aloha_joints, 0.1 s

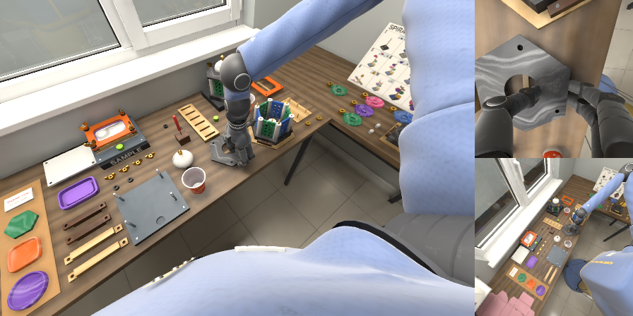R joints 110 28 -125 130 -60 -1 -22, 549 -101 28, -1 0 -100, -88 -47 1, 42, tips 0 -32 176, 15 33 178, -15 33 178. Torso joints 604. Base. Camera 126 -18 648, 55 -11 -83, -19 -98 0
[1.919, 0.481, -2.176, 2.266, -1.041, -0.020, -0.381, 0.28, 0.000, -0.032, 0.176, 0.015, 0.033, 0.178, -0.015, 0.033, 0.178, 0.604, 0.000, 0.000, 0.000]

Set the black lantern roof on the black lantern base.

[1.950, 0.489, -2.163, 2.283, -1.052, 0.001, -0.372, 0.18, 0.000, -0.004, 0.166, 0.015, 0.011, 0.171, -0.015, 0.010, 0.171, 0.605, 0.000, 0.000, 0.000]
